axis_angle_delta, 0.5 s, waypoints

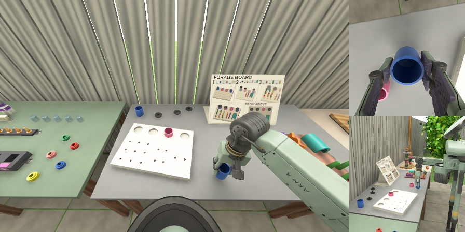R 448 -193 77, 0 0 -100, 18 98 0, 48. Base. Head 0 42. Camera 239 0 555, 74 0 -67, 0 -100 0

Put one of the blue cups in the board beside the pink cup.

position: 15.8 10.5 2.1; rotation: 0.43 -0.90 -0.01 0.2; gripper: 3.9
base: 0.0 0.0 0.0
head: 0.1 0.0
